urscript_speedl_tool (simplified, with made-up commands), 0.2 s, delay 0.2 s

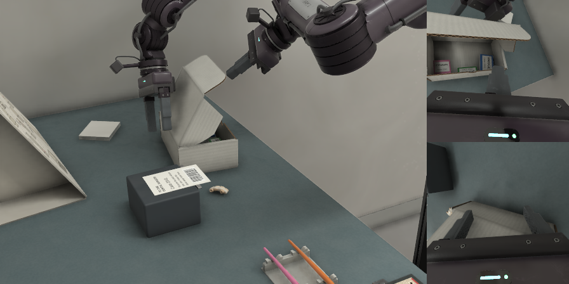R -144 536 1157, 7 90 -42, -44 41 80, 90. L 32 434 1224, -72 66 22, -1 -32 95, 0. Base. Camera 614, -1 45 89, 100 3 0

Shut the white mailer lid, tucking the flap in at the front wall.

right: speedl(in_tool([-0.012, -0.025, 0.033, -0.28, -0.14, 0.33]), a=5)
right: rq_move(46)
left: speedl(in_tool([-0.063, -0.022, 0.036, 0.30, 0.32, -1.86]), a=5)
left: rq_move(255)
set_base([0.000, 0.000, 0.00])
